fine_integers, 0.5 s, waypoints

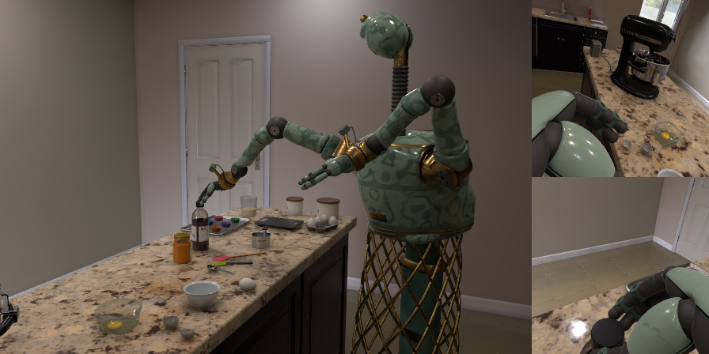R 339 -636 985, 59 -26 -77, -40 -91 0, 29, tips 13 17 105, 17 59 106, 3 58 105. L 368 -30 1145, 42 -73 -54, -85 -53 5, 53, tips 13 -7 105, 18 -72 106, 3 -72 105. Camera 1181 894 1347, -59 -79 -15, -80 59 0
33903,-63566,98480,27668,-5837,10065,2934,1260,1666,10496,1744,5911,10567,322,5810,10473,36750,-2975,114548,21022,-11228,11140,5268,1283,-704,10473,1770,-7232,10569,348,-7234,10534

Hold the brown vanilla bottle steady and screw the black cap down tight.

33125,-62899,97256,26349,-6221,11498,8003,1254,-1057,10346,1747,8699,10497,317,8990,10495,35903,-1019,112593,24342,-11374,7816,4368,1286,-1142,10467,1768,-6751,10532,350,-6758,10499
